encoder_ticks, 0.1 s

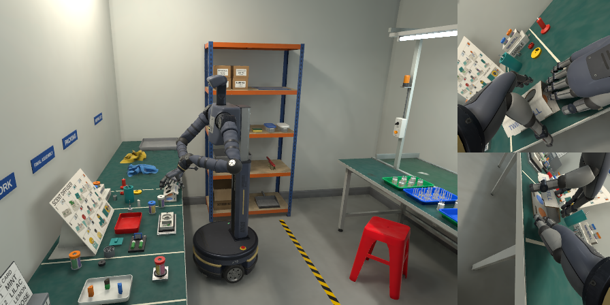R joints 44 8 -93 92 8 -53 42, 410 148 776, 21 0 -98, 54 83 12, 30, tips 55 104 74, 27 144 97, 4 154 102, -18 145 97, -40 123 85. L joints 4 53 -32 124 14 -64 42, 447 257 848, 9 9 -99, -99 14 -8, 96, tips 17 30 115, 21 -107 124, 4 -109 125, -13 -110 121, -26 -53 108. Torso joints 741. Base. Camera 630 2073 1620, -28 -92 -29, -96 29 2
2553,2140,991,3089,2140,1446,2527,30,55,104,74,27,144,97,4,154,102,-18,145,97,-40,123,85,2097,2647,1684,3458,2210,1325,2527,96,17,30,115,21,-107,124,4,-109,125,-13,-110,121,-26,-53,108,741,0,0,2048

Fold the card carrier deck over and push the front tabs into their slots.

2572,2108,972,3037,2223,1413,2485,15,56,104,74,34,129,110,8,134,119,-18,145,98,-40,123,85,2076,2647,1683,3446,2198,1350,2534,96,17,31,115,21,-109,123,4,-109,125,-13,-109,121,-26,-53,108,740,0,0,2048
